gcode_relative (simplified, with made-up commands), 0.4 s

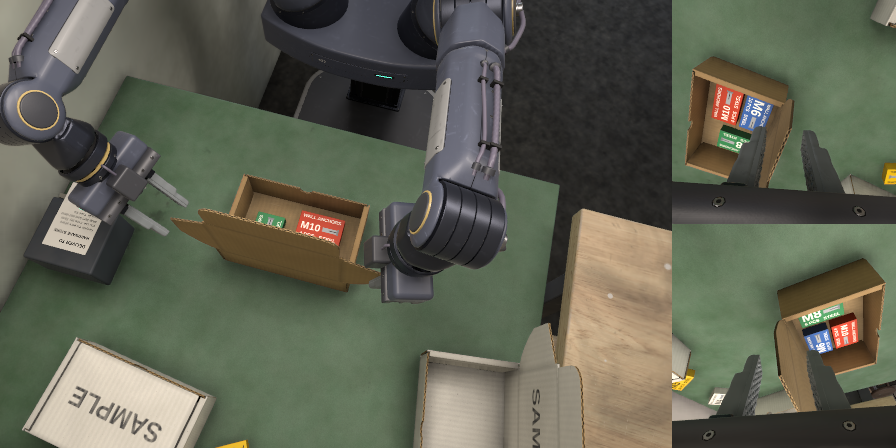R 657 -160 973, 5 51 -86, -97 24 9, 39. L 655 150 992, -2 -25 -97, 95 28 -9, 31. Base. Camera 843 142 1629, -34 -9 -93, -28 96 1

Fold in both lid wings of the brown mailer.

T1 G91 G1 X0.8 Y9.8 Z-15.9 A-0.1 B0.2 C0.1 S30.3
T2 G91 G1 X-0.4 Y-4.8 Z-18.8 A-0.1 B0.2 C0.0 S30.3
